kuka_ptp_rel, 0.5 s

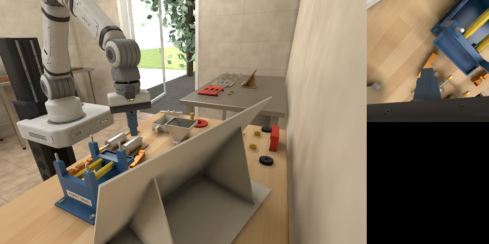R joints 15 27 100 0 54 27, 576 -139 991, -1 0 -100, -67 -74 0, 0. Torso joints 498. Base. Camera 935 -554 1245, -39 83 -39, 91 41 -2

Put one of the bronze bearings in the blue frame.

PTP_REL {A1 -1.86, A2 1.23, A3 7.33, A4 0.31, A5 -8.57, A6 26.56}
GRIP(29.4)
